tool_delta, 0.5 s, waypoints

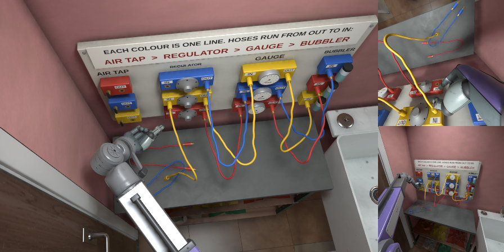R -93 954 398, 70 15 70, -29 95 9, 7, tips 15 29 122, 16 66 123, 6 36 87, -9 32 78, -18 32 70. Base. Camera 1277, 0 92 40, 100 0 0

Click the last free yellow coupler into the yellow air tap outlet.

R538582497495539558502t500499500i500501500m500500500r500500500l501501501 B500500500
